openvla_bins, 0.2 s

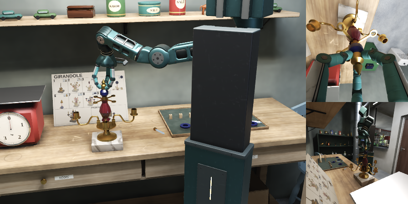R -230 -74 1564, -13 98 16, -15 15 -98, 21, tips 0 -19 151, 17 10 151, -16 9 151. Base. Camera 761, -1 -94 -34

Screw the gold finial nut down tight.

128 128 127 129 205 156 11 128 124 130 133 130 132 124 130 132 128 128 128
